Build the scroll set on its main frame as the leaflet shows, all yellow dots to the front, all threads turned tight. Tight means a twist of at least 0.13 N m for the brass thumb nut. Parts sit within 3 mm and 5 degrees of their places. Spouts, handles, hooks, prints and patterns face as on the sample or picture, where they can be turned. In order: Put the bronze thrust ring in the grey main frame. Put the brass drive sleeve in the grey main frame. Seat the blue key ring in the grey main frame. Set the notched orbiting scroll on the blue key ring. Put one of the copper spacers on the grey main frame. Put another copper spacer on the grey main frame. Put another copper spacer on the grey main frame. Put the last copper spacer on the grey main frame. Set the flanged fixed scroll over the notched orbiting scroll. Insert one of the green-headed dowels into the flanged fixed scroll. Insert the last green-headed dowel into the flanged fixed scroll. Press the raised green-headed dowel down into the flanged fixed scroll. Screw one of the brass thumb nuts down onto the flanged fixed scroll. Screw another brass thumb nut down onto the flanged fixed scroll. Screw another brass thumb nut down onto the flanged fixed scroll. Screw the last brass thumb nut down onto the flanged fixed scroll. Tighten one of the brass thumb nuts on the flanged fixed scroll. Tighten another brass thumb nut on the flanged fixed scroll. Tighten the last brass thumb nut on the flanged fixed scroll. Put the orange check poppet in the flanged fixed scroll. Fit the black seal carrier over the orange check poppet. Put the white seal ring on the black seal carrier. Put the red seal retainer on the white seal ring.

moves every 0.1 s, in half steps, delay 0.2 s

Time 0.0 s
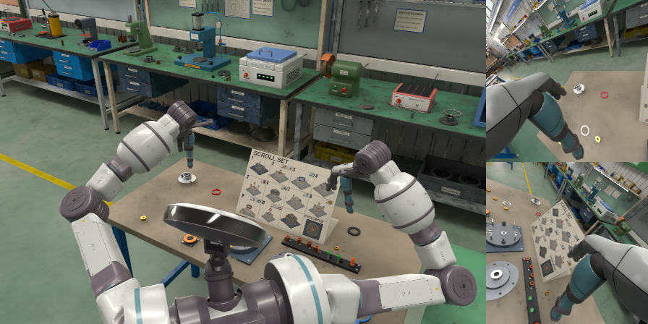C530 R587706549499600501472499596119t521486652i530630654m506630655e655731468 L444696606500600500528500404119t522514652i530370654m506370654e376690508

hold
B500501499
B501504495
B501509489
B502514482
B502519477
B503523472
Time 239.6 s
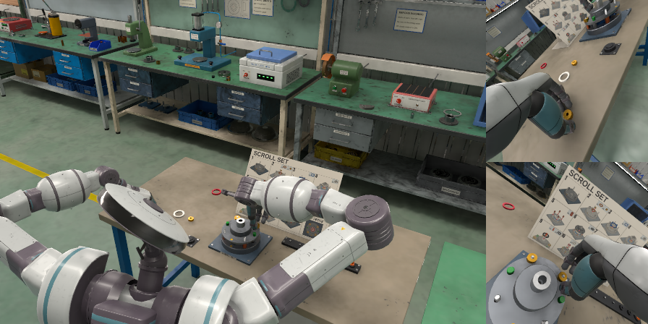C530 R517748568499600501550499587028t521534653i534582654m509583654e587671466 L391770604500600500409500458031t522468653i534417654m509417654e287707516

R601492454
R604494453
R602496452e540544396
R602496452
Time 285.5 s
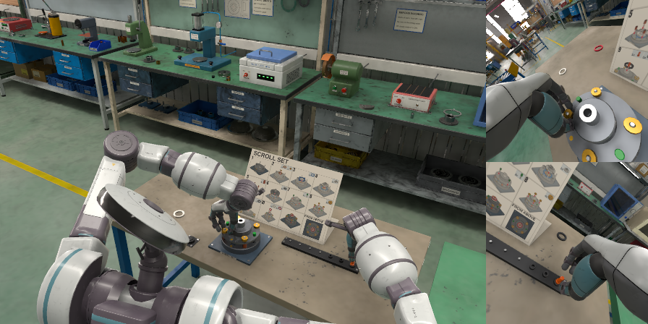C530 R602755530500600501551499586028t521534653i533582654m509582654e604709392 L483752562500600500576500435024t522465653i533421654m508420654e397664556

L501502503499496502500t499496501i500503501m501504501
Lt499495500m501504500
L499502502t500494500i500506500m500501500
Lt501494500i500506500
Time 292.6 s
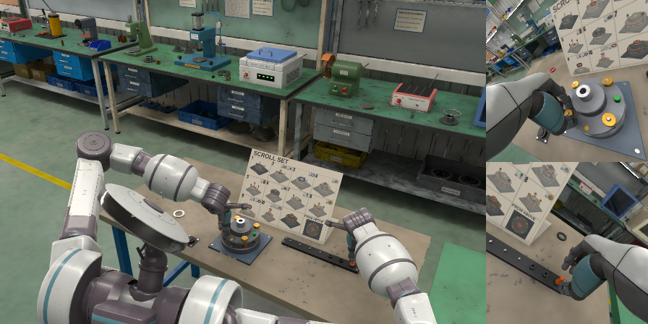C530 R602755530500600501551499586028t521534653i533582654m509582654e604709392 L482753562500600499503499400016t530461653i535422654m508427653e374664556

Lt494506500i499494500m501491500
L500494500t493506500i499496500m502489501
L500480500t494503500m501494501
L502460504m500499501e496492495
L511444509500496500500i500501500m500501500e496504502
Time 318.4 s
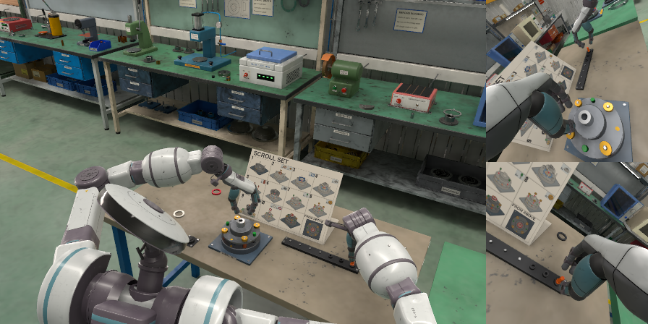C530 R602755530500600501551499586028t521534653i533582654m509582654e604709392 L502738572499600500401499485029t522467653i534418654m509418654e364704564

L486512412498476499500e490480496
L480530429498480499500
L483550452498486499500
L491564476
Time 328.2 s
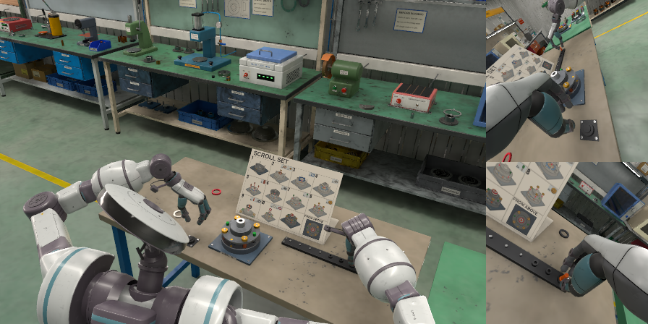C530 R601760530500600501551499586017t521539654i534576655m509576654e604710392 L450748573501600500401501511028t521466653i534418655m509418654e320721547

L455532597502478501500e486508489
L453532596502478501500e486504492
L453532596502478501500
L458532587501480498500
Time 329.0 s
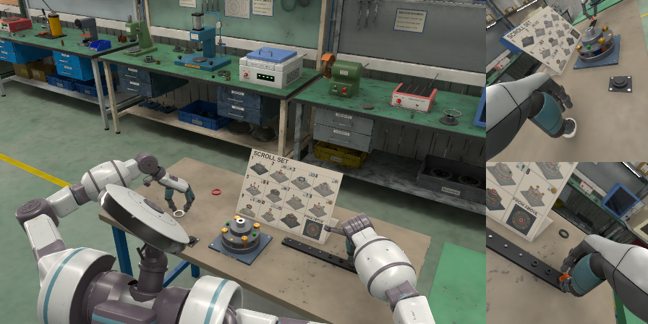C530 R602760530500600501551499586017t521539654i534576655m509576654e604710392 L431762609502600499402502482028t521466653i534418655m509418654e315725543

hold
hold
hold
hold
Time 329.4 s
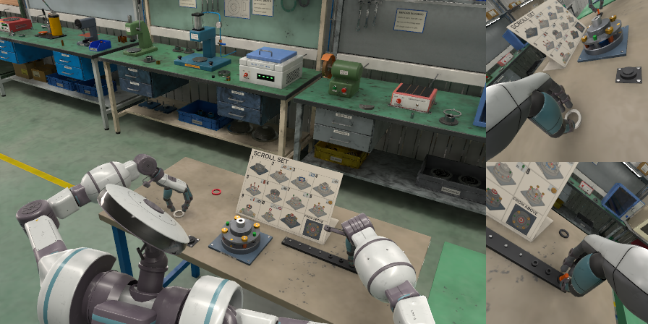C530 R602760530500600501551499586017t521539654i534576655m509576654e604710392 L429765613501600499402501480028t521466653i534418655m509418654e315727543

Li500499500
Lt500505501i499493502m499504497
Lt500519502i497477503m498519483
Lt500532502i495464501m498525463
Lt500540498i492464497m500523452
Lt500531496i493474495m501508459
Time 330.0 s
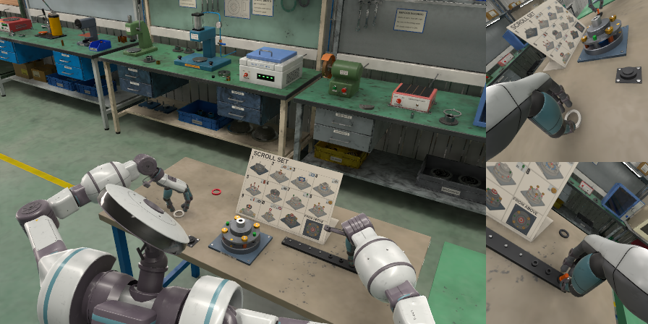C530 R602760530500600501551499586017t521539654i534576655m509576654e604710392 L429765613501600500402501480035t521472654i533410657m508425649e315727543

Li493487496m501502477
Lm501500491
Lm500500496
Rt500504500i500498500m500498500 Lt500499500i499502500
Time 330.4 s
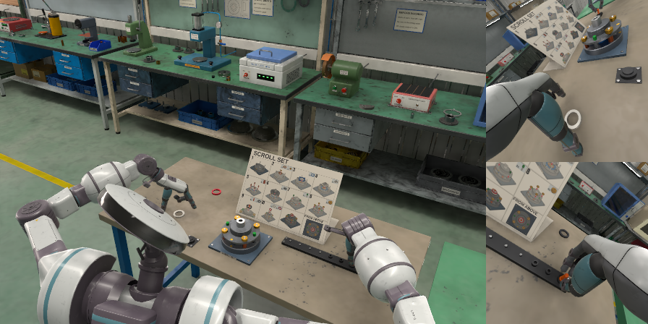C530 R602760530500600501551499586017t521539654i534576655m509576654e604710392 L429765613501600500402501480083t521512652i524371653m508445597e315727543

Rt500507500i500495500m500495500 Lt500495501i499505501
Rt500507500i500494500 Lt501492502i500508502
Rt500507500i500494500m500495500 Lt500490501i500509501
Rt500506500i500494500m500495500 Lt500489501i500510501
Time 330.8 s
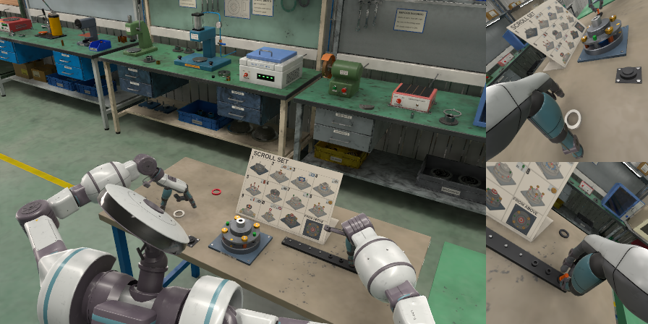C530 R602760530500600501551499586012t521542654i534575655m509574654e604710392 L429765613501600500402501480082t521512652i521373653m508445593e315727543

Ri500494500m500495500 Lt500489500i500510500
Rt500503498i499498499m500499499 Lt500490500i500510500
Rt501506497i499498498m500499498 Lt500491500i500511500
Lt500492498i500511494
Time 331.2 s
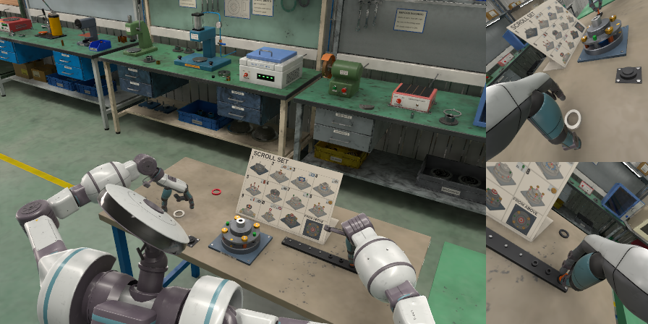C530 R602760530500600501551499586000t521548655i534568656m509569655e604710392 L429765613501600500402501480061t521497654i521387655m508445593e315727543

Rt501508498i499496499m500497499 Lt500491492i501511488
Lt502491488i501505492
Lt501494491i501503492
Lt501498495i501502495
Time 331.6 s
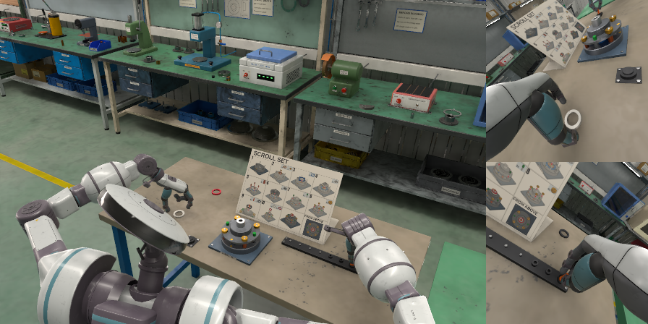C530 R602760530500600501551499586000t521549653i534569655m509570654e604710392 L429765613501600499402501480041t522485649i522402646m508445593e315727543

Lt501497495i500500501
Lt501495495i500501503m501500498
R500496500 Lt500499497i500501498m501500500
R499490502500498500500 Lt499500502i500502498
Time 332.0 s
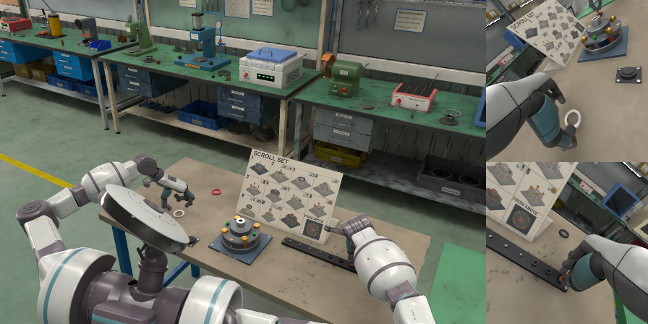C530 R602760530500600501551499586000t521549653i534568655m509569654e604710392 L429765613501600499402501480035t524480640i523403643m508445593e315727543

R488478504 Lt499500502i500502498m500500497
R470472510500496500500 Lt500500499i500499498m499500500
R444464519500492500500 Li500499498
R421462529500488500500
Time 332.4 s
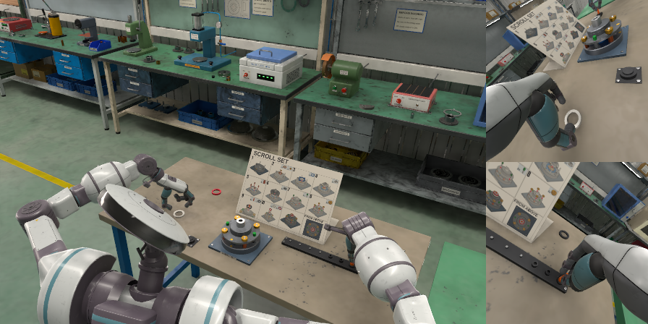C530 R600757530500600501550499587000t521549653i534568655m509569654e604709393 L430765613501600500402501480033t523478640i523406642m509445591e315727543

R405460536500486500500 Lm500500501
R398462536500484500500
R397460538500484500500e504458559
R395460537499484502500
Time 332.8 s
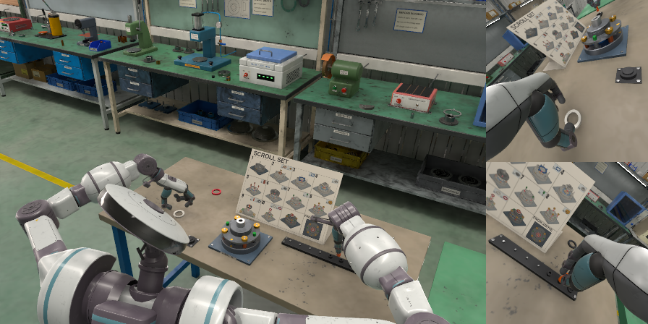C530 R586751535500600501543499590000t521549653i534568655m509569654e605704399 L429765613501600500402501480033t523479638i523404640m508445592e315727543

R398462536499486502500
R398460536500486500500
R397462538500484500500
R394466538500484500500
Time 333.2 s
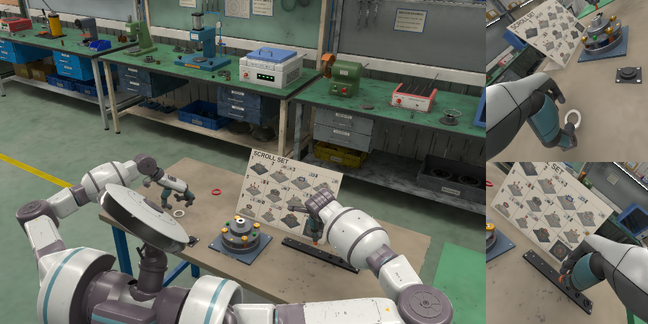C530 R565743542500600501533499594000t521549653i534568655m509569654e605694412 L430765613501600499402501480033t523478638i523404640m508445593e315726543

R394470538501484503500e484452577
R393474537501484503500e481454577
R394480538499484502500e479458581
R393478537500484500500
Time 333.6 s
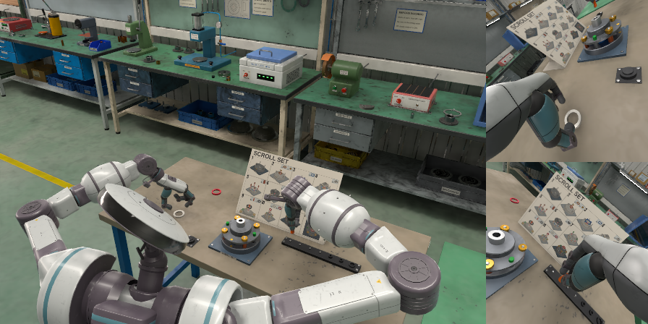C530 R541735551500600500522500598000t521549653i534568655m509569654e601680431 L429765613501600499402501480033t523478638i523404640m508445593e315726543

R393480537502484501500
R393478537502484501500
R395482537500484500500e462460582
R401488535499486502500e461470579
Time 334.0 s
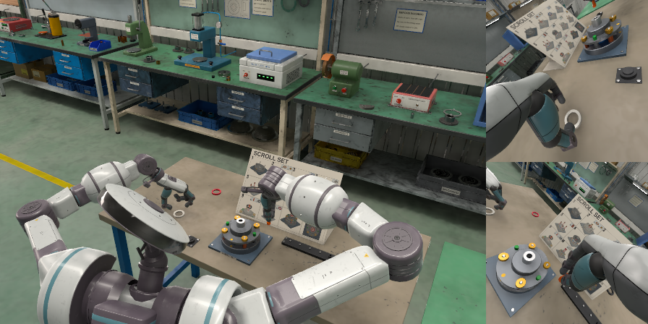C530 R522731557500600500512500599000t521549653i534568655m509569654e596672444 L430765613501600499402501480033t523478638i523404640m508445593e315726543

R421502529501488503500
R444516522502492501500
R470522510502496501500
R489522503
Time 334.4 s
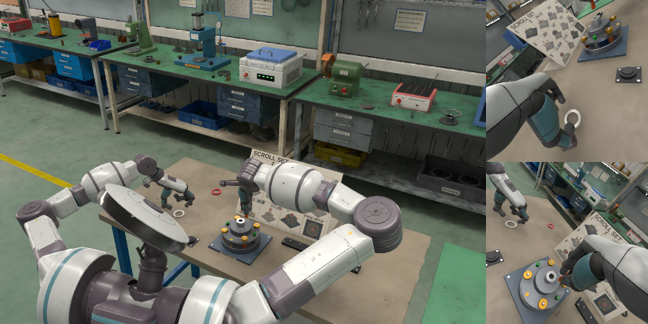C530 R502729564500600500502500600000t521549653i534568655m509569654e587665459 L429765613501600499402501480033t523478638i523404640m508445593e315726543

hold
hold
R500500500
hold
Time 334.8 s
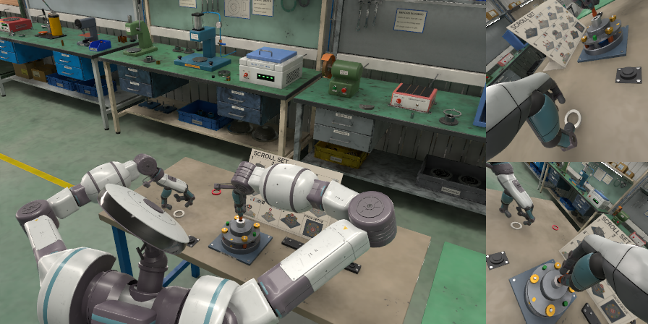C530 R498733565500600500500500600000t521549653i534568655m509569654e586665463 L430765613501600500402501480033t523478638i523404640m508445593e315726543

hold
R502502501
hold
R500506500502500501500
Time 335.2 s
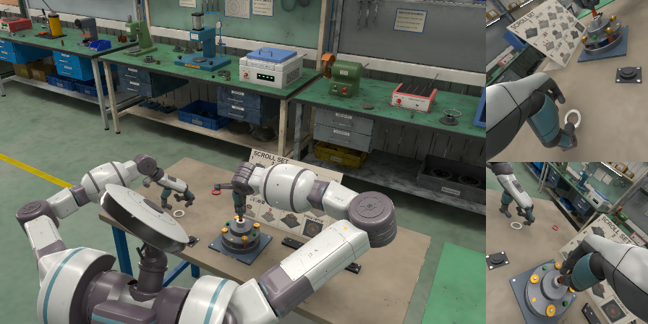C530 R498733565499600501500499600000t521549653i534568655m509569654e586665463 L429765613501600499402501480033t523478638i523404640m508445593e315726543

R500508500
R500512500
R500514500
R500518500
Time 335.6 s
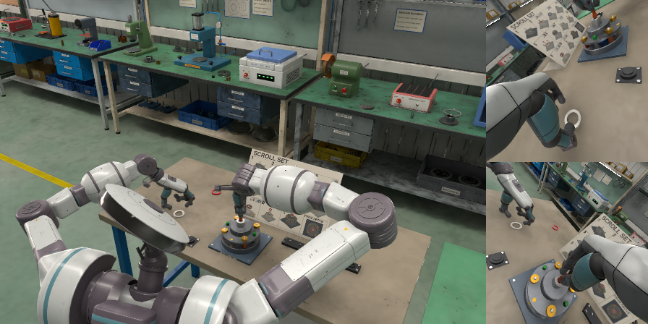C530 R498734565499600501500499600000t521549653i534568655m509569654e586666463 L429765613501600499402501480033t523478638i523404640m508445593e315726543

R500520500
R500520500e507516504
R500520500
R500516500
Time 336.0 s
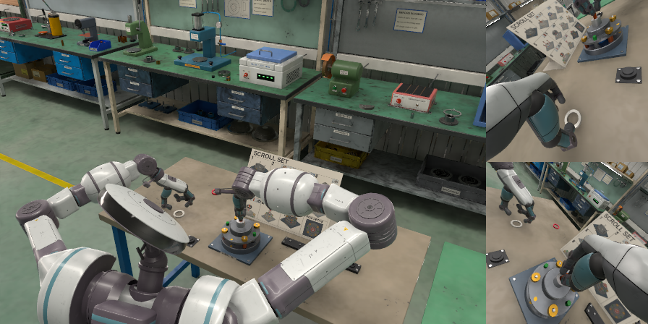C530 R498738565499600501500499600000t521549653i534568655m509569654e587668464 L429765613501600500402501480033t523478638i523404640m508445593e315726543

R500512500
hold
hold
hold
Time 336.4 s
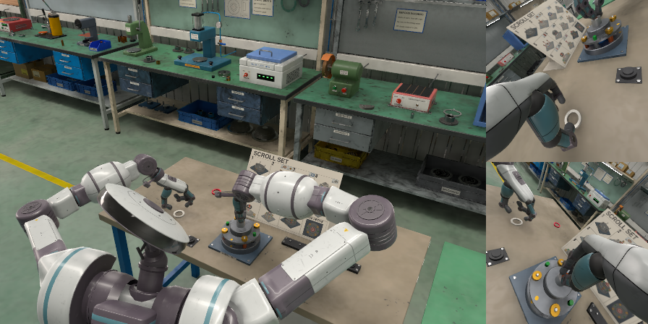C530 R498741565499600501500499600000t521549653i534568655m509569654e587669465 L429765613501600499402501480033t523478638i523404640m508445593e315726543

R500502500
hold
hold
R500500500t500506498
Rt500503499i500499499m500499499
